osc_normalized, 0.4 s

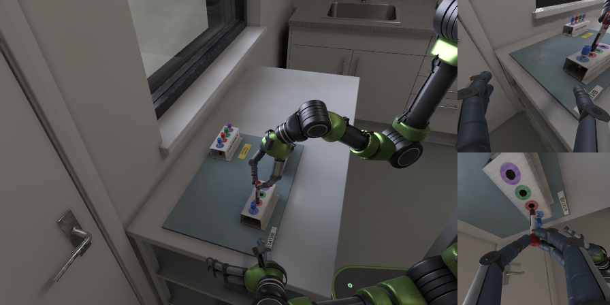R 568 -50 142, 38 43 -82, -75 66 0, 7, tips 0 -12 145, 12 9 146, -12 13 146. L 619 145 80, 58 -71 -40, -80 -57 -16, 126, tips 0 75 145, 12 -74 147, -12 -74 147. Base. Camera 569 561 778, 10 -75 -65, -99 -9 -5

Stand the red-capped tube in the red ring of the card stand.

[0.003, 0.001, -0.117, -0.003, 0.004, 0.000, 1.00, 0.000, 0.000, 0.000, 0.000, 0.000, 0.000, 0.000, 0.000, 0.000, 0.000, 0.000, 0.000, 0.000, 0.000, 0.000, -1.00, 0.000, 0.000, 0.000, 0.000, 0.000, 0.000, 0.000, 0.000, 0.000, 0.000, 0.000, 0.000]
